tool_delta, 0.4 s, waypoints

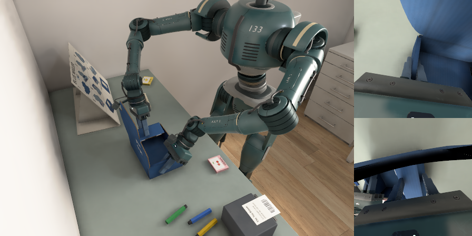R -140 699 784, 15 95 -26, -46 30 83, 48. L -60 740 616, -63 70 -33, -47 0 88, 9. Base. Camera 770, 0 63 78, 100 0 0

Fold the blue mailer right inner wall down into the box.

R504505518472532497485 L492500508499500500498 B500500500
